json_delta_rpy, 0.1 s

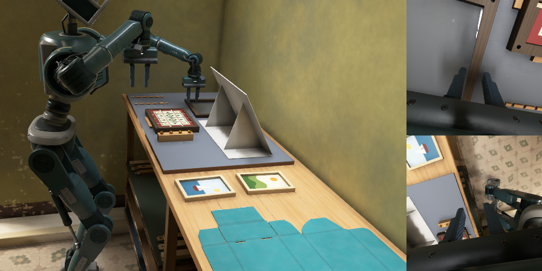R 290 -319 1187, -1 1 -100, -99 -14 0, 35. L 563 313 928, 0 0 -100, -99 -13 0, 31. Base. Camera 286 -1722 1590, 16 91 -38, 99 -13 8

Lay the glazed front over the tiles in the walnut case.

{"left": {"position": {"x": 0.0, "y": 0.1, "z": -8.6}}}
